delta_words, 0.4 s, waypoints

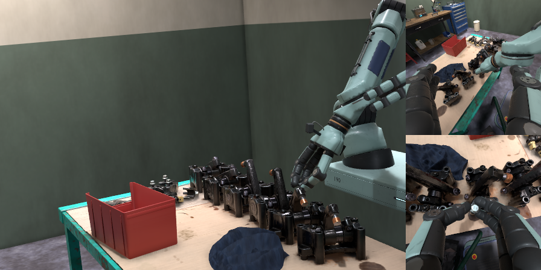R 239 470 1546, -58 80 -14, -23 0 97, 6, tips 0 -16 176, 15 11 178, -15 13 178. L 423 223 1431, -81 47 34, 41 5 91, 152, tips 0 92 177, 15 -91 178, -15 -91 178. Camera 578, -1 20 98, 100 8 0

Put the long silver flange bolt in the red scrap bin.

R up 32 tipaway 0 close 6t500512495i500491496m500488495 L right 0
